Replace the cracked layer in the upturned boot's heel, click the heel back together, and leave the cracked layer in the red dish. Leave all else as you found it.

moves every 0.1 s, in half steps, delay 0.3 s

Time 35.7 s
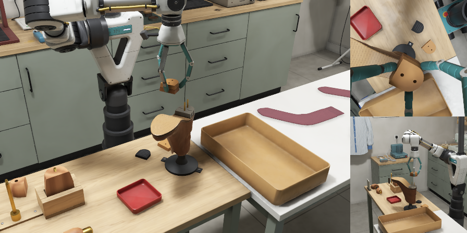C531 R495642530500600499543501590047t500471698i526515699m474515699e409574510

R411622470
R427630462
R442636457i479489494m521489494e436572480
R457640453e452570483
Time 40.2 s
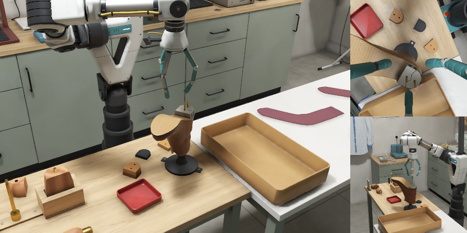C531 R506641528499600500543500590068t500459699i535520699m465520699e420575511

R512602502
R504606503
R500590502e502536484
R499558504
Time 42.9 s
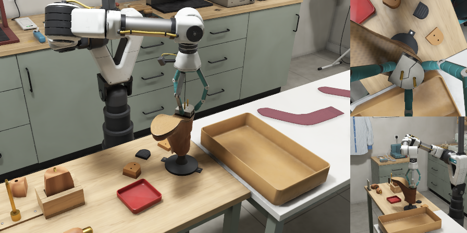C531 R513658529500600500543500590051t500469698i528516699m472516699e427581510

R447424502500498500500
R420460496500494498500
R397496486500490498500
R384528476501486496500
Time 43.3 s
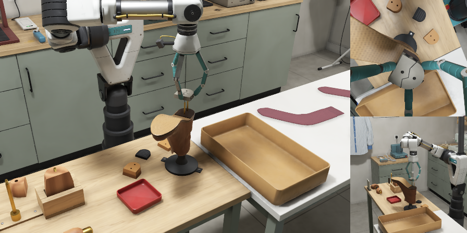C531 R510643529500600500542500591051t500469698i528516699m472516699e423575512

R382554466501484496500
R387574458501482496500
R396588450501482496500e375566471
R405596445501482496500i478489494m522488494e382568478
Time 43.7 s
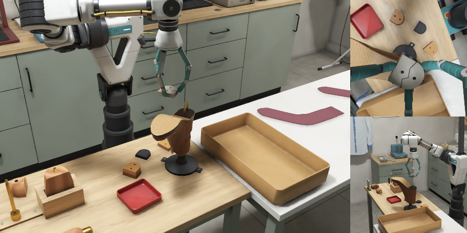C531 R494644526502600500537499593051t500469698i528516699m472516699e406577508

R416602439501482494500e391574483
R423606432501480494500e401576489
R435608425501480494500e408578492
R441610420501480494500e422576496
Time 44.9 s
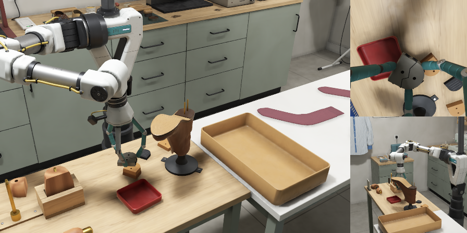C531 R467691490510599503511495599051t500469698i527516699m472516699e373607502

R547520459
R536526479
R519528493
hold
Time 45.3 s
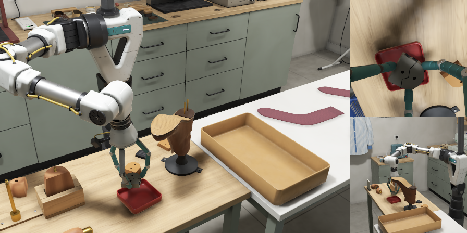C531 R473697479510599503510496599051t500469698i527516699m473516699e381611500

hold
hold
hold
R506516503
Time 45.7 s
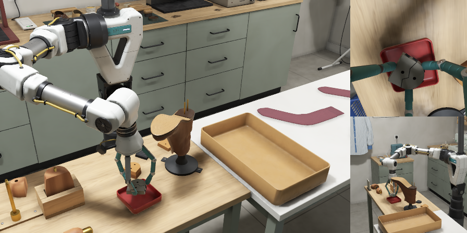C531 R475701477510599503511496599050t500469698i527516699m473516699e384613499

R510534503
R510550503e515520496
R508556503
R504544503
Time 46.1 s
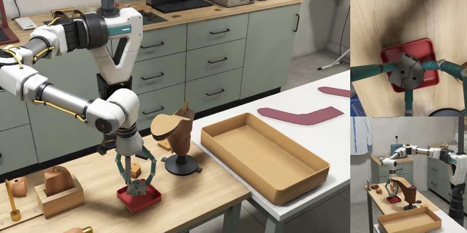C531 R476704477510599503511496599050t500469698i527516699m473516699e384613499

R501532504
hold
Rt500513497i477490493m523489493
hold
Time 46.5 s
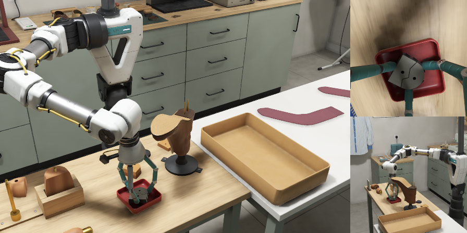C531 R477711477510599503511496599050t500469698i527516699m473516699e386616498

hold
Rt500510498i483492496m517491495
R500496502t500503500i494497499m506497499
R500494502t500499500i501500500m499500500
Rt500499500i501501500m499501500
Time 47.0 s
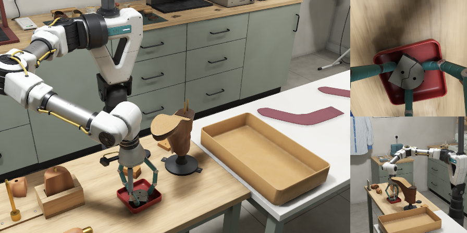C531 R477712478510599503511496599051t500469698i527517699m472517699e386617498

R500492502t500498500i502501500m499501500
R502490502t500498500m499501500
R502482502t500497500i503502500m498502500
R499472506t500497500i503501500m497502500
R493462517t500497501m497501500
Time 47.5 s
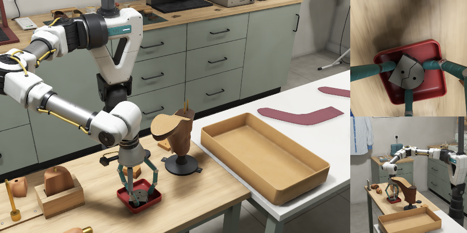C531 R477711477510599503511496599056t500467699i530518699m470518699e386616498

R485456534
R476452567500502500500t500498501i501500500
R470454601500504502500
R474458630501512504500
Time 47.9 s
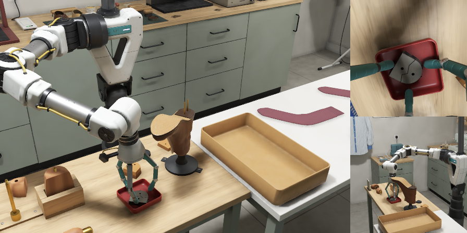C531 R476707479510599503511496599062t500463699i532519699m467519699e384614499

R483462647501518506500e481468507
R500468656501524506500e512468502
R514474658501528508500e537464498
R528480658501530508500
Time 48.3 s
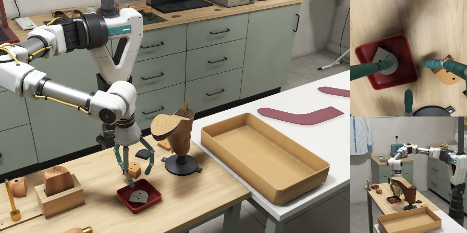C531 R472700498509600502517497599063t500462700i533519699m467519699e379610500

R541484656501532508500
R553490654501532508500
R564498649501532508500
R575506643501530508500e651482507
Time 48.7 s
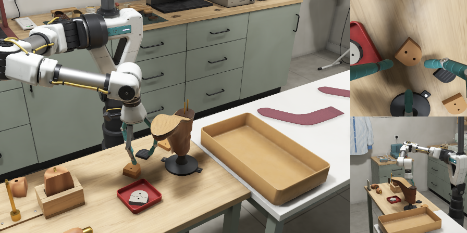C531 R475697518506600501530498595063t500462700i533519699m467519699e387605499

R582512636501530506500
R586520623501524506500
R583526606499518504500
R565532577500512502500
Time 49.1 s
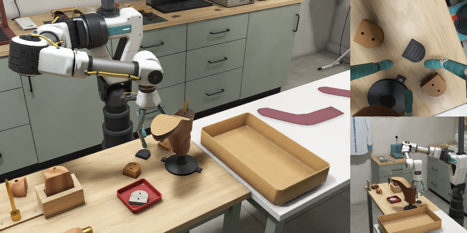C531 R487698542501600500547500589063t500462700i533519699m467519699e409601500

R543532547500506500500
R523524524
R508514511
hold
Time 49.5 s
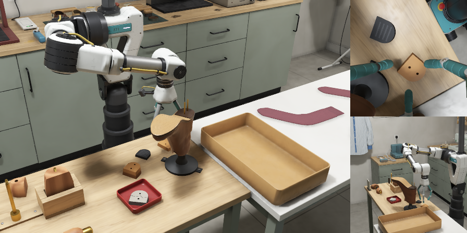C531 R497702553499600500552501585063t500462700i533519699m467519699e428603503

hold
hold
R501518504t500498500i502501500m498501500
R501536504
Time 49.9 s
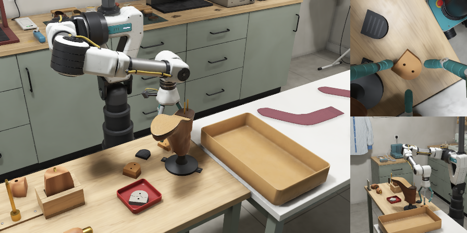C531 R497704554500600500552500585063t500462700i533519699m467519699e430605504

R501552504
R502554502
R500542502
hold
hold
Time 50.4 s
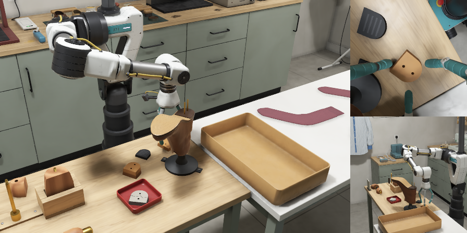C531 R497709554500600500552500585067t500460700i534520699m465520699e431608504

hold
hold
hold
Rt500505500i496498500m504498500
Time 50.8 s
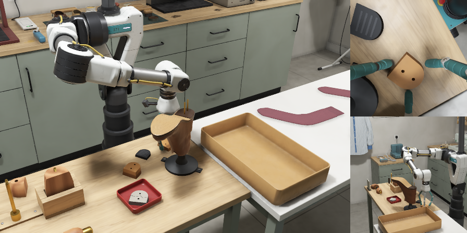C531 R497713554500600500552500585067t500460700i534520699m465520699e432610503

hold
Rt500505500i496498500m504498500
R502498502t500505500i496498500m504497500
Rt500505500i496498500m504497500
Rt500505500i496497500m504497500
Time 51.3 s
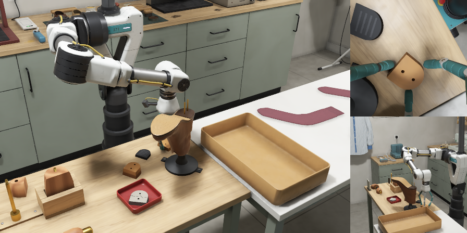C531 R497713554500600500552500585059t500465700i531518699m469518699e432610503

Rt500501500i500499500m501499500
Rt500507498i492495498m509495498
Rt500514496i484491496m517490495
Rt500518495i478488494m522487493
R500486502m521486494
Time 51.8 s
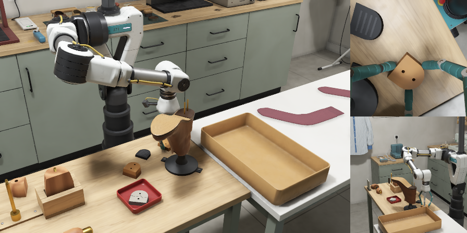C531 R498713554500600500552500585054t500468700i529517699m470517700e432610504

R500464502
R500432502m521486494
R500398500500498500500
R500372498500494500500
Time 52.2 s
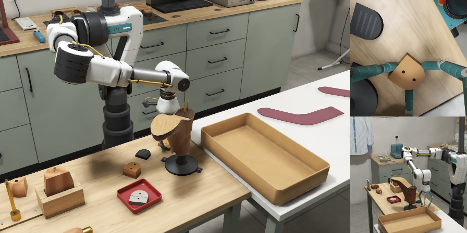C531 R497713554500600500552500585051t500470699i527517699m472517699e431610503

R499356496500490500500e465422505
R499350494500486500500
R498348490500484500500
R498350486500482500500
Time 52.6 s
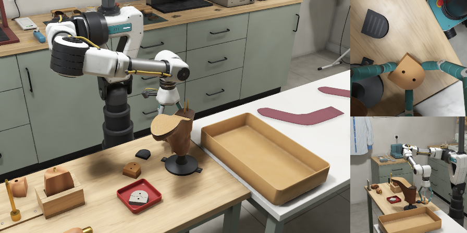C531 R497696553500600500550500586051t500470699i527517699m472517699e428601504

R499350482500482500500
R501350478500482500500
R508352473500482502500
R517360468500484502500
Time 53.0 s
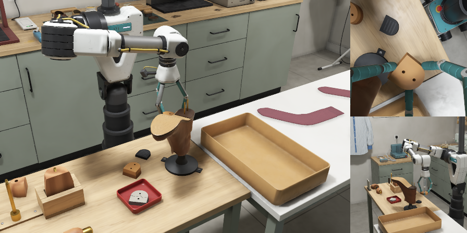C531 R497676552501600500544500590051t500470699i527517699m472517699e422590505

R530374460500484500500
R544396448500486500500
R561420434498486500500
R570450424498486500500
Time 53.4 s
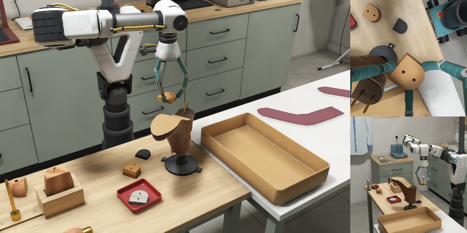C531 R499652546500600500535500594051t500470699i527517699m472517699e419582507

R573482422
R559512434
R539534457500496500500
R520536477
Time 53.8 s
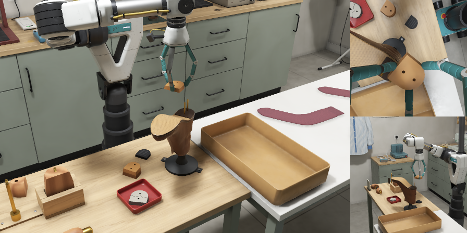C531 R507642537500600500528500596051t500470699i527517699m472517699e424580509

R509526493
R504512501498500500500t500515496i479489493m521485493
R502504502
hold
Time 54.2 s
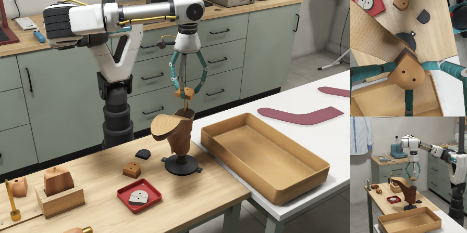C531 R513647530500600501526499597051t500470699i527517699m472517699e427583509

Rm522487494
hold
R499500504
R500504502500498500500
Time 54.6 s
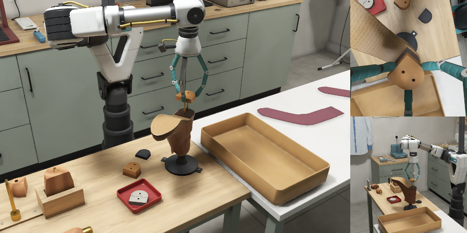C531 R513648529500600500526500596051t500470699i526517699m471516699e427584509

R498508502500496500500
R500512502
R499512504
R499512504
R499510504
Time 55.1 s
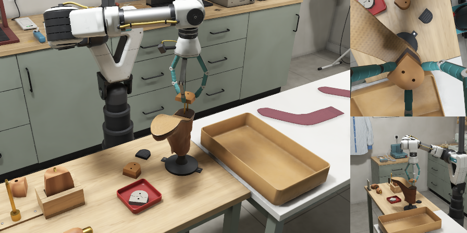C531 R513649529500600500525500597051t500470699i526517699m471516699e427584508

hold
Ri481488495
hold
hold
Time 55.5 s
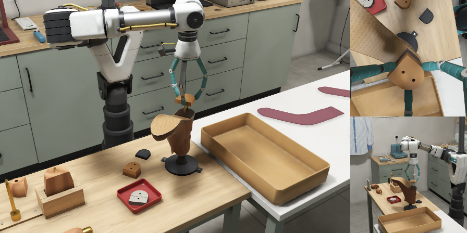C531 R513651529500600500525500597051t500470699i526517699m471516699e427585508

R501508504
R501520504t500515497m523488493
R501530504
R500536502
R500538502
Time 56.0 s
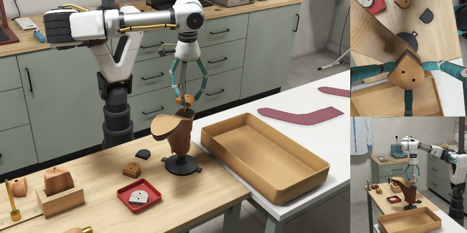C531 R513653529500600500525500597051t500470699i527516699m471517699e427586508

R500538502
R499534504
R499526504
R499516504
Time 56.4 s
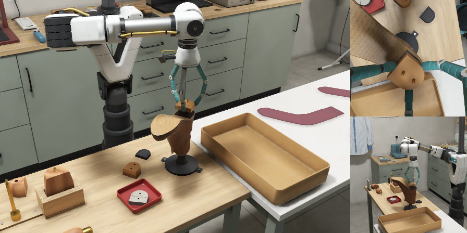C531 R513658529500600500525500597051t500469699i527516699m472517699e427589507

hold
hold
hold
Rt500512498i485491496m517490496
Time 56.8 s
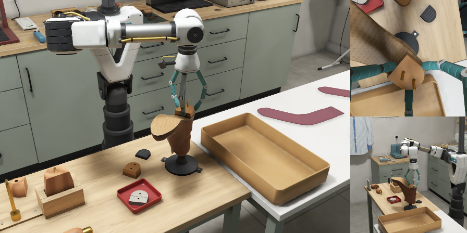C531 R513661529500600500525500597051t500469699i527516699m471517699e427590506

Rt500504499i495497499m506497499
R500496502t500499500i501500500m500501500
Rt500499500i501501500m499501500
R502494502t500498500i502501500m499501500
R502492502t500498500i502501500m499501500
R501482504t500494500i505502500m496502500
R501468504t500494500i505502500
R501442504
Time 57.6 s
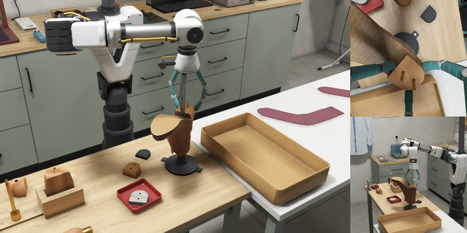C531 R513661529500600500525500597056t500467699i529518699m469518699e427590506

R499420504m499500500
R488406500
R470408497500502500500
R443430491500504500500
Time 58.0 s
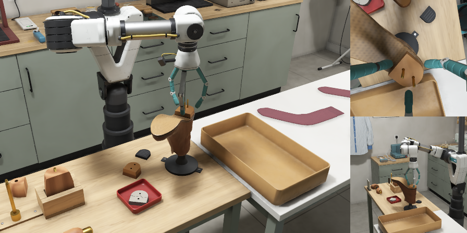C531 R513656529500600500525500597066t500461699i533520699m466520699e427587507

R417458485500506500500
R396496482500508502500
R386528480500510502500
R386560478500512502500
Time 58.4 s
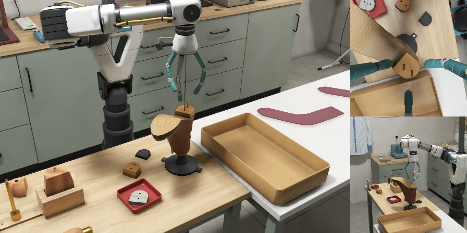C531 R508644528500600500526500597066t500461699i534520699m465520699e420582507

R390584477500512500500
R403602473500512500500
R413612471500512502500e404562481
R424622466500512502500e417560487
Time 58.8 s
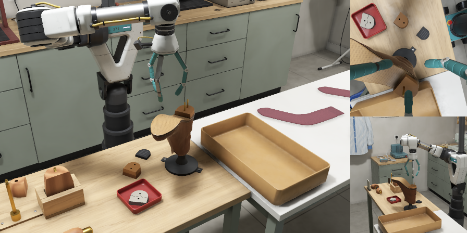C531 R489649524500600500531500595066t500461699i534520699m465520699e403586503

R435626464500512502500
R445630465500512502500
R451634466500510500500
R462636470500508500500
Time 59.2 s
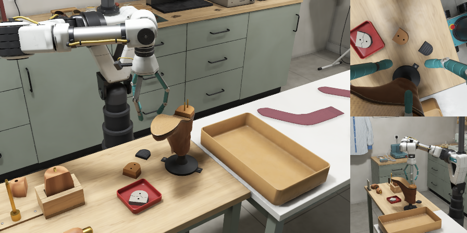C531 R477667519500600500537500593066t500461699i534520699m465520699e390595501

R469634475
R480616483
R489592490e492542497
R496558497e494522499
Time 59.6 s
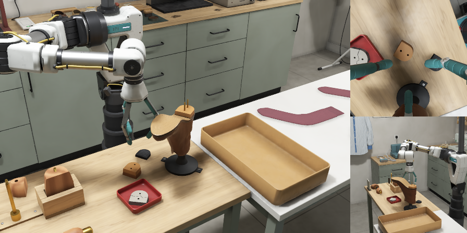C531 R471685514500600500541500591066t500461699i534520699m465520699e383606500

Re496510499
R500510502
hold
hold
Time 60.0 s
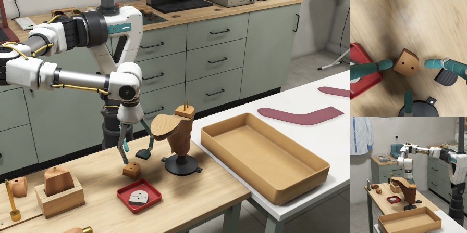C531 R469700512500600500542500591066t500461699i534520699m465520699e383610499

hold
R501522504500502500500
R502548502
R500570502
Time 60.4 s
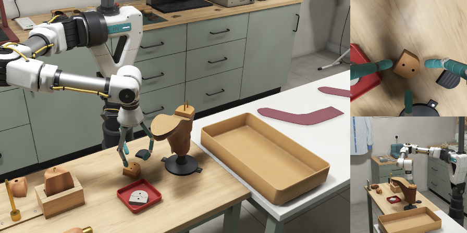C531 R468700512500600500542500591066t500461699i534520699m465520699e383611499

R500572502
R499552504
hold
hold
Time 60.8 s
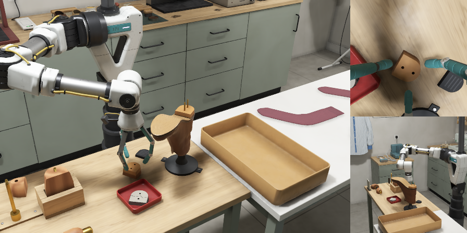C531 R468709512500600500543500590066t500461699i534520699m465520699e384615499

hold
hold
hold
Rt500504500i496498500m504498500
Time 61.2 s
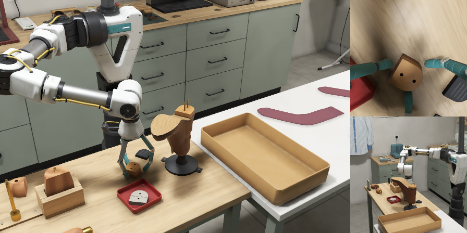C531 R468712512500600500543500590066t500461699i534520699m465520699e384617499

R502498502
Rt500504500m504498500
Rt500504500i496498500m504498500
Rt500504500i497498500m504498500
Rt500504500i497498500m504497500
Rt500504500i497498500m504497500
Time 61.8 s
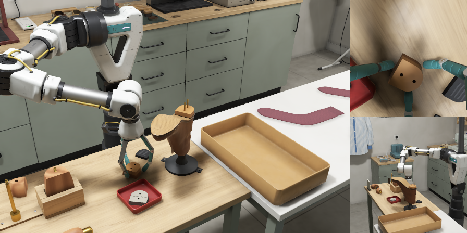C531 R468713512500600500543500590058t500465699i530518699m469518699e384617499

Rt500499500i497498500m501500500
Rt500499500i500500501
Rt500506499i493496499m509495498
Rt500514497i485491496m517490495
Rt500518496i479488493m522487493
R500484502i479488493
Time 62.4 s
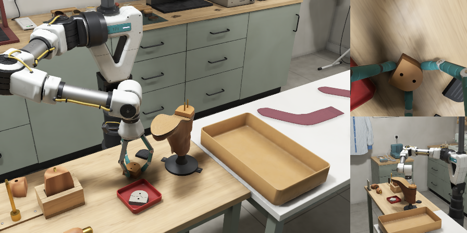C531 R468713512500600500543500590048t500469699i526515700m474516699e384617499

R500462502
R503426505t500515496
R506392511
R511368520
R518352527e503430507
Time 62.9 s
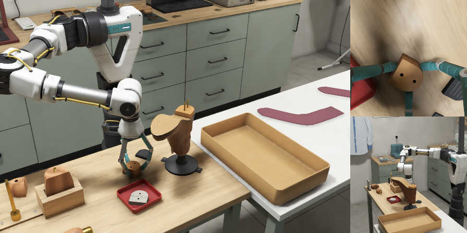C531 R468709512500600500543500590047t500470699i525515699m474515699e383615499

R527348535
R534348540
R542352543
R550356544
